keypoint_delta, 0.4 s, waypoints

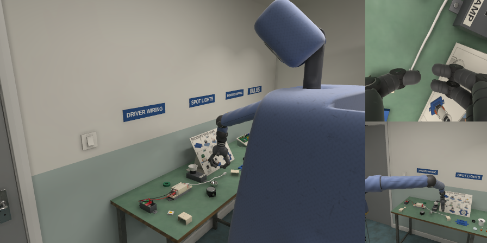R 244 715 1646, -6 99 15, -91 -12 41, 16, tips 0 -20 158, 15 19 160, -15 19 160. Base. Camera 1584, 0 22 98, 100 2 0

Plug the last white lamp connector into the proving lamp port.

R515528548517499466507506468t500501500i500500500m500500500 B500500500
